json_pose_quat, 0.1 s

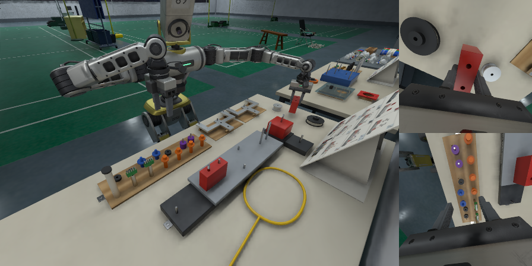R 329 -270 244, 0 0 -100, 100 9 0, 60. L 496 522 87, 0 0 -100, -95 -32 -1, 36. Base. Camera 846 -560 559, -60 54 -58, 67 75 1
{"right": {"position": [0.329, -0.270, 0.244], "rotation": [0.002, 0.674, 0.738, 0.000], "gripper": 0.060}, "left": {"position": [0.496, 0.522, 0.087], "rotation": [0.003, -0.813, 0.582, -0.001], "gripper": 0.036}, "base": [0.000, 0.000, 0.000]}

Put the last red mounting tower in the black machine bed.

{"left": {"position": [0.498, 0.505, 0.134], "rotation": [0.003, -0.803, 0.596, -0.001], "gripper": 0.026}}
